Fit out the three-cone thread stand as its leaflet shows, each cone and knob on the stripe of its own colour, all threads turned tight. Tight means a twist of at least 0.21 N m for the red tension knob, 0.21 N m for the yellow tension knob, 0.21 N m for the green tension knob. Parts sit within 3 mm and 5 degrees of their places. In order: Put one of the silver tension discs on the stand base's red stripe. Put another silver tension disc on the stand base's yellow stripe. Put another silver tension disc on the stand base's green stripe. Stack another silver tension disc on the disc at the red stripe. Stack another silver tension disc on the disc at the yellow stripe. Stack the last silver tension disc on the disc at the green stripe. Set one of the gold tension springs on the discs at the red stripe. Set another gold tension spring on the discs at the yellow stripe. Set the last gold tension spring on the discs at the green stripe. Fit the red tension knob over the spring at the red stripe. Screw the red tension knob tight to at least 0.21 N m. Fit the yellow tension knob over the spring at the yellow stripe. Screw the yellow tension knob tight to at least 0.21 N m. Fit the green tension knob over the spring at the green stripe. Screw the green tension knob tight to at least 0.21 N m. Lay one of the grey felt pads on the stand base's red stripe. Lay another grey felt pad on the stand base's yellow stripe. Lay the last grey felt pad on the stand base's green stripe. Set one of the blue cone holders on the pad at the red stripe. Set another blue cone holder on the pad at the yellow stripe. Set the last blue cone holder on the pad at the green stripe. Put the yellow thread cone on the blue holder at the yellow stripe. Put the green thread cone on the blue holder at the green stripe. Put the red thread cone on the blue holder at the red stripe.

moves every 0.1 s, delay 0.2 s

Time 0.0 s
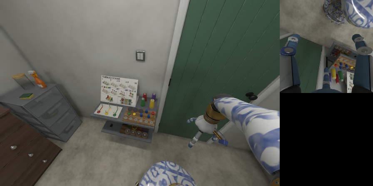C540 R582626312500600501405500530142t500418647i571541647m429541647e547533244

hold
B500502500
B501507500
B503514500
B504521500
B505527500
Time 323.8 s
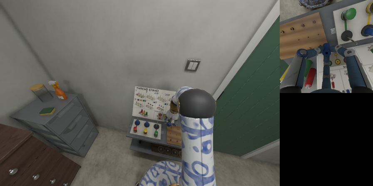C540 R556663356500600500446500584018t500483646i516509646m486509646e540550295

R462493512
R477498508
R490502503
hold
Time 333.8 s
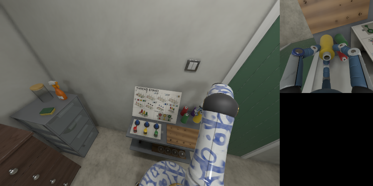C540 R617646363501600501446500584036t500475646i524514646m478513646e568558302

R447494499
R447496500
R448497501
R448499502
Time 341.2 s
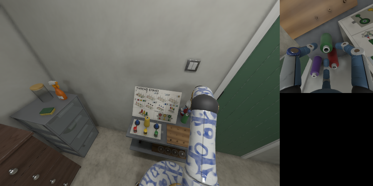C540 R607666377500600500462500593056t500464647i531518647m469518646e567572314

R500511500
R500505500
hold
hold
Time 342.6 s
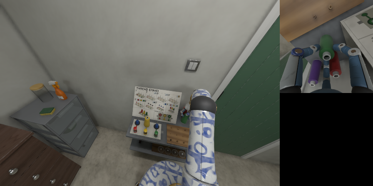C540 R607672377500600500462500592040t500473647i525515647m476514646e568574315

Rt500510498i490494497m506496497
Rt500511497i488493496m507496496
R500499500m508495496
R500494500
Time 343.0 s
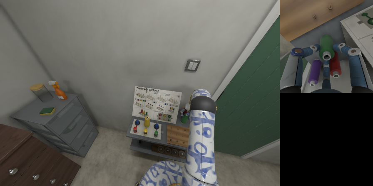C540 R607672377500600500462500592038t500474647i524514647m477513646e568574315

R498488499e494494498
R490481492500498500500
R479477485500496500500
R470474479500495500500t500510496i488492495m509494496
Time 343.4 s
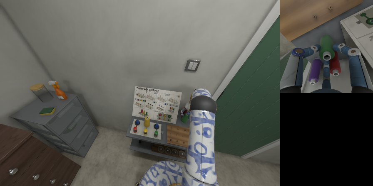C540 R606669376500600500462500592037t500474647i524514647m478513646e565571313

R463473477500494500500t500511496i487491494m511493495
R457475480499492500500t500512496i486490494m512493495
R454477484499492500500
R451480489499492500500
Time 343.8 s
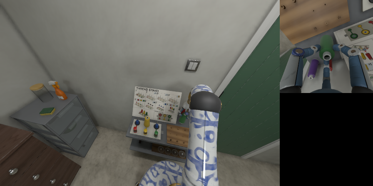C540 R592658368500600501454499589037t500475647i524514647m478513646e556556303

R449483491499492500500m512492495
R448486494499492501500
R448488496499492501500
R448490497499493500500
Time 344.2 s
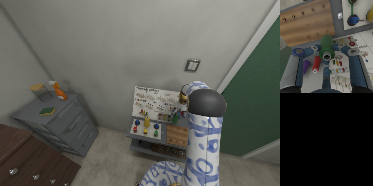C540 R571650363501600500444500583036t500475647i524514647m478514646e547548294

R448492498500493500500
R453494498500494501500e483497493
R461496498500495501500
R475500500
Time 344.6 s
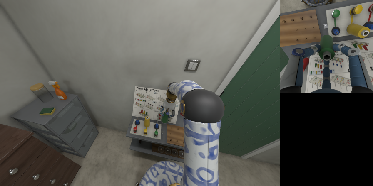C540 R549646362501600500435500576036t500475647i524514647m478513646e540546290

R489503500500499500500
hold
hold
hold
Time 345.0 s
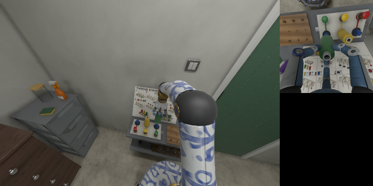C540 R539646362500600500432500574036t500475647i524514647m478513646e537546289

R500500500
hold
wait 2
R501503499499500500500
R502508498499500501500
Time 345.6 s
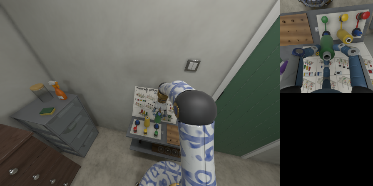C540 R539646362500600500432500574036t500475647i524514647m478513646e537546289

R501515499499500501500
R501522500
R500529500499500500500
R500531499
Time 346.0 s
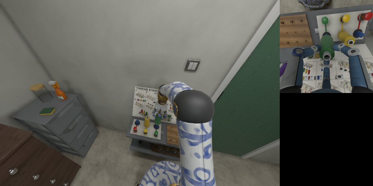C540 R540653361499600499432501574036t500475647i524514647m478513646e537548293

R501528499
R501522499
R500514500
R500508500
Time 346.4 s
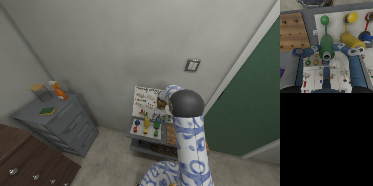C540 R540665361499600498432501574036t500475647i524514647m478513646e536553298

R500503500
hold
hold
hold
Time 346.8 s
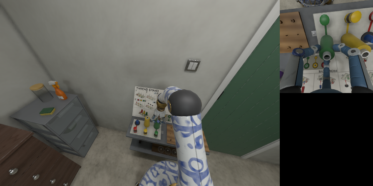C540 R540668361499600498432501574036t500475647i524514647m478513646e536554300

hold
Rt500506498i493495497m506496498
R500500500500499500500t500500499i499500500m501500500
R500499500t500499500i501500500m499500500
R500498500500499500500t500499500i501501500m499501500
R500492500t500498500i502501500m498501500
R502484500500499500500t500498500i502501500m498501500
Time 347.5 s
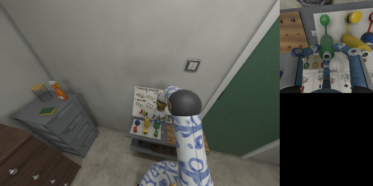C540 R540667361499600498431501573040t500473647i526515647m477514646e536553300

R508477502501497500500t500491500i506504500m493504500
R516476505501495499500t500493500i505503500m494503500
R529482509501492499500m495502500
R540490513501490499500
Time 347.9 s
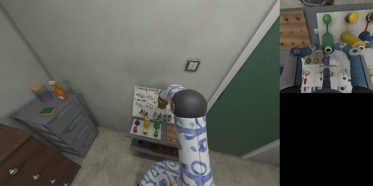C540 R543659362500600499428501570052t500466647i530518647m472517646e539550296

R546495514502489498500
R548498513502489498500m499500500e516506509
R548498512502489498500
R549498511502489498500
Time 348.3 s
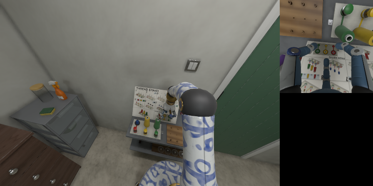C540 R562656368502600501418501558055t500464647i531519647m470518646e546552299

R550497508502489498500
R550496507502489498500
R549495507503489498500
R548495508503489498500
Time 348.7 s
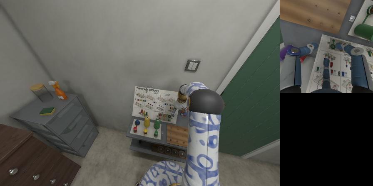C540 R584655372504600504410502543056t500464647i531519647m469518646e556555302

R546498514502489498500
R542501523502489497500
R534506533502489497500
R525510539503489498500
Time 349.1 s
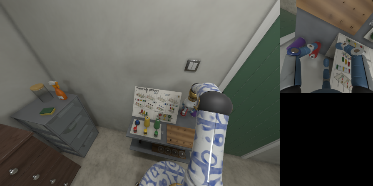C540 R604654378506599508404504527056t500464647i531519647m469518646e567561305

R516513540503491499500
R510513536502494499500
R504511523
R501509510501499499500
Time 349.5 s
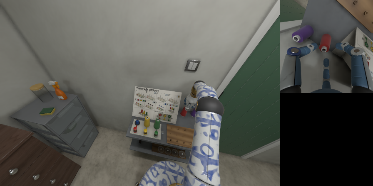C540 R612658394507599511401505514056t500464647i531519647m469518646e575579315

R499504503
R499501501
hold
hold
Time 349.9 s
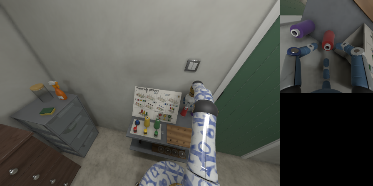C540 R613661397507599511401506513056t500464647i531519647m469518646e575582317

hold
R500507500
R499514501
R499521501
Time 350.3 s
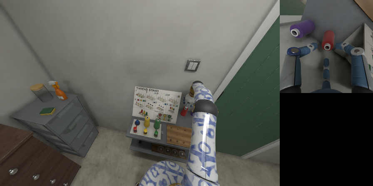C540 R613662397507599512401506513056t500464647i531519647m469518646e575583317

R499523500
R500519500
R500511500
hold
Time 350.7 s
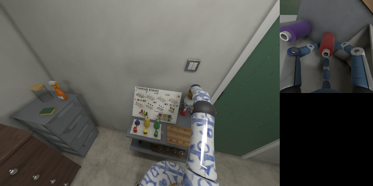C540 R612671397507599511401506513056t500464647i531519647m469518646e576586319

R500501499
hold
hold
Rt500504499i497498499m502499500
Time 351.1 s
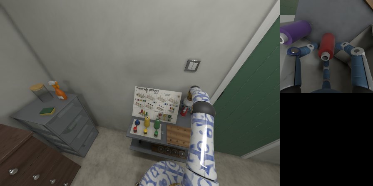C540 R612672397507599512401506513056t500464647i531519647m469518646e576587319

Rt500506499i495497499m504498500
Rt500505500i495497500
Rt500504500i496497500m504498500
Rt500504500i496497500m504498500
Rt500505500i496497500m504498500
